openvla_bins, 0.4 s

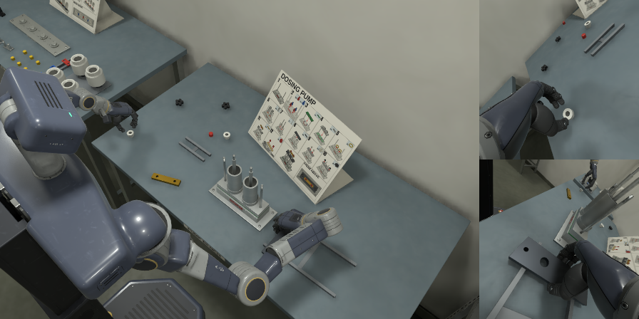R 159 258 1360, 0 61 79, -77 -51 39, 52, tips 16 14 124, 21 80 125, 3 80 125, -12 80 122, -28 75 109. L -448 -131 1616, 0 62 79, -78 49 -38, 28, tips 15 -25 124, 24 -69 126, 6 -68 125, -10 -40 66, -21 -39 60. Base. Camera 2123, 0 -61 -79

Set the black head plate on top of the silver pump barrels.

128 112 107 128 132 134 97 128 128 128 128 128 128 128 128 128 128 128 128 128 128 128 128 128 128 128 128 128 111 128 133 128 128 123 128 128 123 128 128 128 128 128 128 128 128 128 128
